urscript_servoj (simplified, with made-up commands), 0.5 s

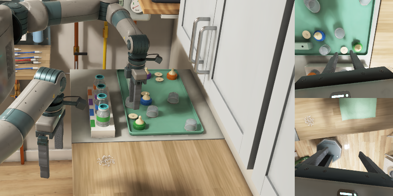R joints 93 63 -81 144 100 -95 82, 375 -281 183, 0 0 -100, 0 -100 0, 128. L joints 85 51 -91 115 -95 87 -92, 546 269 76, 0 0 -100, 41 -91 0, 49. Torso joints 772. Base. Camera 716 -1343 1052, -6 86 -51, 99 12 8
right: servoj([1.6315, 1.1051, -1.4207, 2.5198, 1.7523, -1.6660, 1.4264])
right: rq_move(0)
left: servoj([1.4799, 0.8982, -1.5906, 2.0014, -1.6660, 1.5099, -1.6124])
left: rq_move(158)
set_torso([0.772])
set_base([0.000, 0.000, 0.0000])

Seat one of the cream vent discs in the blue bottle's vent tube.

right: servoj([1.6316, 1.1043, -1.4208, 2.5188, 1.7524, -1.6662, 1.4261])
left: servoj([1.4313, 0.8905, -1.6091, 1.9870, -1.7146, 1.4710, -1.6134])
set_base([0.000, 0.000, -0.0004])
